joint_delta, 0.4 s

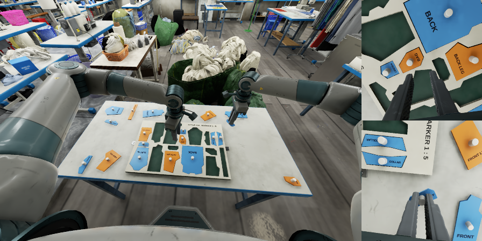R joints 86 43 -98 97 -94 80 -32, 631 -256 71, 0 0 -100, 100 -6 0, 12. L joints 89 24 -103 114 83 -78 -16, 510 52 70, 1 0 -100, -96 29 -1, 32. Torso joints 704. Base. Head 4 49. Camera 134 3 626, 66 5 -75, 7 -100 0

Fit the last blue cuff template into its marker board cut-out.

R499423500594483514498488 L502658483630467498601500 T501 B500500500 E500500
